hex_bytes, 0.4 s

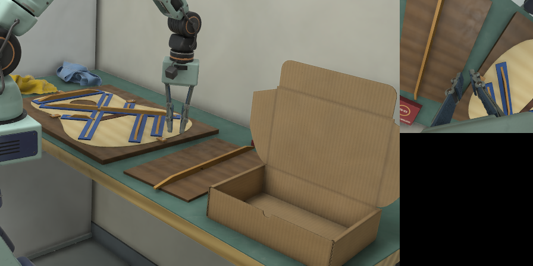R -18 548 1552, 0 100 0, -100 0 2, 20. Base. Camera 633, 3 34 94, 100 -8 0

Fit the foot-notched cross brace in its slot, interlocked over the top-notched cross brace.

A575E07FB80C801BBFDAE800800800
